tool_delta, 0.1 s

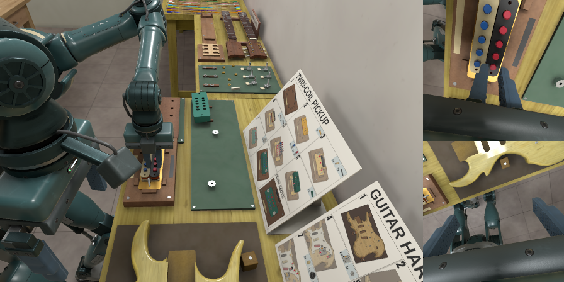R -148 307 177, 0 100 0, -7 0 -100, 110. L -125 538 487, 1 100 0, 100 -1 7, 16. Base. Camera 1471, 3 68 73, 100 -5 0

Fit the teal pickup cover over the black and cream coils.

R500500500 L527511493500499500539 B500500500
